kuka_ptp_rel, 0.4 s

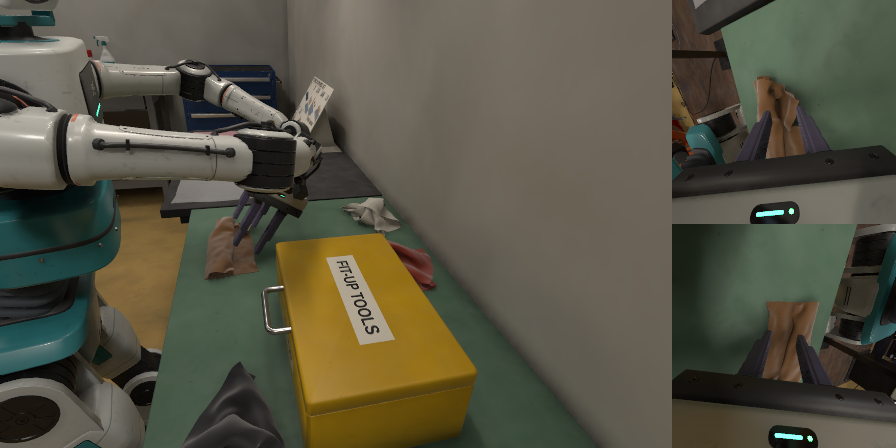R joints 81 5 -100 65 117 -87 -22, 381 25 44, -51 11 -85, -83 17 53, 43. L joints 87 21 -110 71 -67 95 125, 412 163 43, -51 11 -85, 84 -17 -52, 43. Torso joints 363. Base. Camera 215 -765 511, 40 79 -46, 90 -43 3

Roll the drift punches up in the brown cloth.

R: PTP_REL {A1 7.53, A2 3.21, A3 -2.29, A4 18.33, A5 -9.58, A6 8.06, A7 15.10}
R: GRIP(58.5)
L: PTP_REL {A1 7.28, A2 9.77, A3 -0.71, A4 21.70, A5 -7.75, A6 -11.74, A7 11.00}
L: GRIP(58.4)
SET_torso({t1 -1.1})
